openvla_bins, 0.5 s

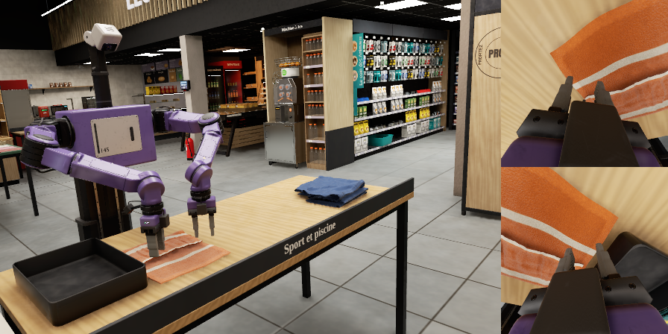R -295 262 1231, 6 98 20, -15 21 -97, 43. L -160 227 1353, 7 98 20, -99 9 -9, 43. Base. Camera 1361, -7 -98 -20

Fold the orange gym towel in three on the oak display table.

135 136 118 124 67 115 96 142 134 124 131 188 140 93 128 128 128
